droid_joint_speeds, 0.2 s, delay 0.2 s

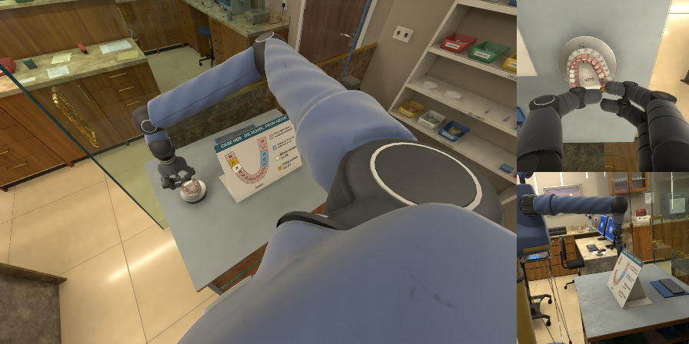R joints 85 37 -106 106 -72 -15 84, 726 -174 982, 11 -2 -99, 27 96 1, 0, tips 0 -13 159, 15 12 160, -15 7 159. Torso joints 917. Base. Head -45 52. Camera 111 -59 1725, 43 -43 -79, -71 -71 0

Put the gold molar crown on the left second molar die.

[0.00, 0.00, 0.00, 0.00, 0.00, 0.00, 0.00, 1.00, 0.000, 0.000, 0.000, 0.000, 0.000, 0.000, 0.000, 0.000, 0.000, 0.000, 0.000, 0.000, 0.00, 0.00, 0.00]
